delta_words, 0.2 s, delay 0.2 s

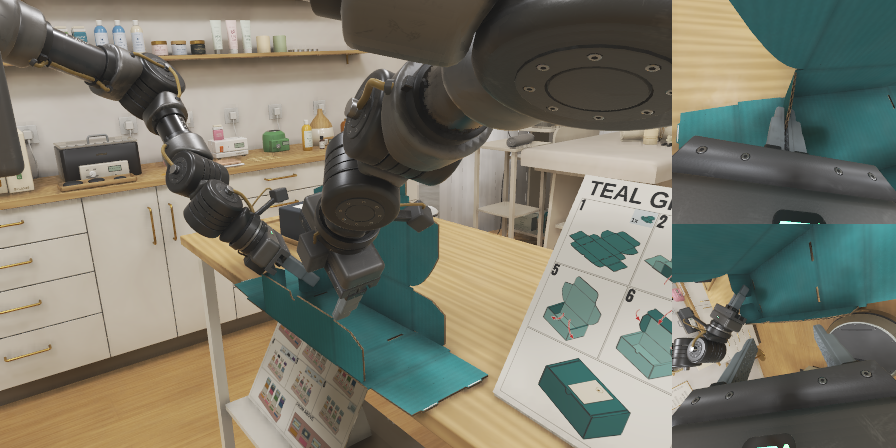R -25 252 625, -21 73 65, 40 67 -63, 79. L -63 348 882, 71 68 17, 23 1 -97, 2. Base. Camera 1271, -1 28 96, 100 5 0

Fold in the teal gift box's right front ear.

R right 38 down 6 near 19 tipaway 9 ccw 26 tipright 30 open 20 L down 5 tipaway 1 close 2 B500500500
